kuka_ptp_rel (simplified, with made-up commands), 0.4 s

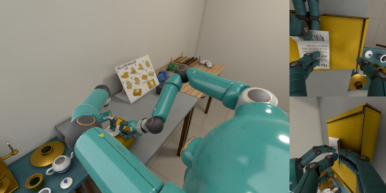R joints 103 41 -102 119 23 -79 -66, 529 -24 109, 80 10 -58, -58 -8 -81, 0, tips 0 -7 145, 12 9 147, -12 10 146. L joints 107 25 -89 53 98 -85 -34, 588 41 102, -2 11 -99, -11 99 11, 93, tips 0 57 146, 12 -52 147, -12 -55 146. Torso joints 448. Base. Camera 91 332 679, 53 -65 -54, -77 -64 2

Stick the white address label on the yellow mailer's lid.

R: PTP_REL {A1 0.08, A2 0.28, A3 0.12, A4 2.23, A5 -0.07, A6 -1.86, A7 0.66}
R: GRIP(12.5)
R: SET_thumb({thumb_x 0.0, thumb_y -6.8, thumb_z 0.4})
R: SET_index({index_x 0.0, index_y 7.9, index_z -0.1})
R: SET_middle({middle_x 0.0, middle_y 8.2, middle_z 0.3})
L: PTP_REL {A1 0.06, A2 0.14, A3 0.00, A4 0.33, A5 -0.02, A6 0.00, A7 0.21}
L: GRIP(102.7)
L: SET_index({index_x 0.0, index_y -3.0, index_z -0.1})
L: SET_middle({middle_x 0.0, middle_y -1.1, middle_z -0.1})
